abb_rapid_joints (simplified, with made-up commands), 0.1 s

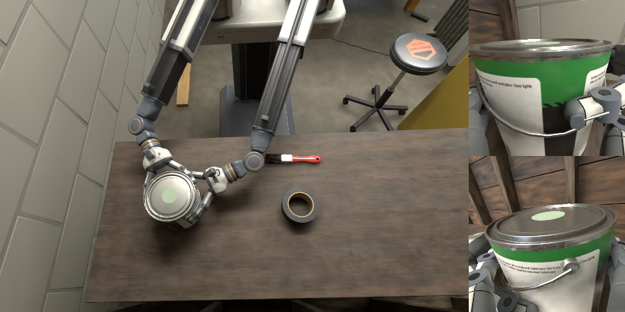R joints 30 68 148 96 -57 -17, 724 -318 112, 88 46 -13, 46 -89 -8, 126, tips 0 -70 147, 12 83 142, -12 83 142. L joints -22 70 257 100 -46 -26, 737 -288 91, 39 -91 -12, -92 -38 -8, 126, tips 0 73 146, 12 -81 143, -12 -79 144. Torso joints 648. Camera 975 -96 885, -42 -3 -91, 2 100 -5
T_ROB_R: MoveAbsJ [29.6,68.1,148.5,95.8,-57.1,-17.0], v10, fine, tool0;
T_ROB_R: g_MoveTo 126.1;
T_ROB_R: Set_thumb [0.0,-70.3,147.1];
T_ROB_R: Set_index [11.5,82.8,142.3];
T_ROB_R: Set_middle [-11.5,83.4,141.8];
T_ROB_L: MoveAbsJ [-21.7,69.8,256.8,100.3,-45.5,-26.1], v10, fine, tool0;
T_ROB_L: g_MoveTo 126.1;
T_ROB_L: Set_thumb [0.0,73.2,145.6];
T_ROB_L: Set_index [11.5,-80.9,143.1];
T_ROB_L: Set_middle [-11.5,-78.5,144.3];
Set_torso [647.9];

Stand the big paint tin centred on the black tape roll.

T_ROB_R: MoveAbsJ [28.4,68.0,148.2,95.4,-57.9,-16.9], v100, fine, tool0;
T_ROB_R: g_MoveTo 121.2;
T_ROB_R: Set_thumb [0.0,-35.3,151.1];
T_ROB_R: Set_index [11.5,56.8,150.3];
T_ROB_R: Set_middle [-11.5,56.4,150.8];
T_ROB_L: MoveAbsJ [-22.6,69.8,258.7,99.2,-47.5,-25.5], v150, fine, tool0;
T_ROB_L: g_MoveTo 120.7;
T_ROB_L: Set_thumb [0.0,44.2,151.6];
T_ROB_L: Set_index [11.5,-47.5,151.7];
T_ROB_L: Set_middle [-11.5,-47.5,152.3];
